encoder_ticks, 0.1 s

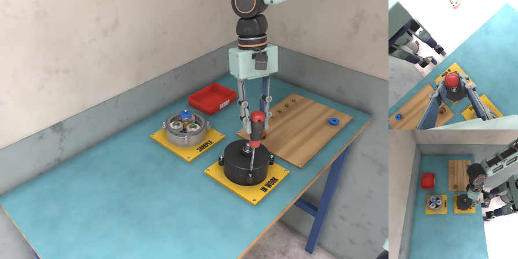R joints 2 24 19 96 1 72 -137, 449 136 1096, -22 9 -97, 45 89 -2, 32. Torso joints 417. Base. Camera 83 720 1583, 56 -57 -60, -72 -70 -1
2071,2326,2270,3140,2055,2867,491,32,417,0,0,2048

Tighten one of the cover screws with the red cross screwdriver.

2070,2331,2269,3146,2054,2856,491,0,416,0,0,2048
